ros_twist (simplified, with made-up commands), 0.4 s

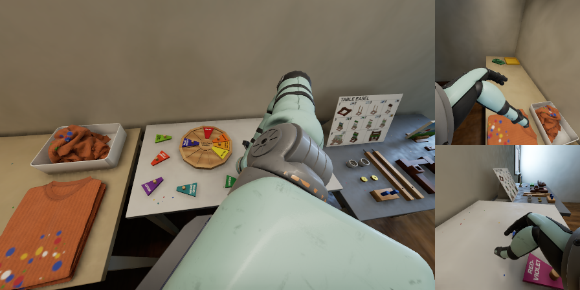R 118 -521 72, 45 -58 -68, -79 -62 0, 19, tips 13 17 105, 13 62 106, 6 36 62. L 464 239 559, 59 -52 -61, -63 -77 5, 81, tips 13 10 103, 18 -89 104, 3 -89 105. Base. Head -54 50. Camera 61 -63 633, 34 -52 -78, -81 -58 4

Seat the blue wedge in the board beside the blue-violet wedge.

right_twist: {linear: {x: -0.193, y: -0.051, z: -0.024}, angular: {x: 0.03, y: 0.03, z: 0.93}}
right_gripper: {position: 0.019}
right_thumb: {thumb_x: 0.000, thumb_y: 0.000, thumb_z: 0.000}
right_index: {index_x: 0.000, index_y: 0.000, index_z: 0.000}
right_middle: {middle_x: 0.000, middle_y: 0.000, middle_z: 0.000}
left_twist: {linear: {x: -0.001, y: -0.001, z: 0.000}, angular: {x: 0.00, y: 0.00, z: 0.00}}
left_gripper: {position: 0.081}
left_thumb: {thumb_x: 0.000, thumb_y: 0.000, thumb_z: 0.000}
left_index: {index_x: 0.000, index_y: 0.000, index_z: 0.000}
left_middle: {middle_x: 0.000, middle_y: 0.000, middle_z: 0.000}
cmd_vel: {linear: {x: 0.000, y: 0.000}, angular: {z: 0.000}}
head: {pan: 0.00, tilt: 0.00}
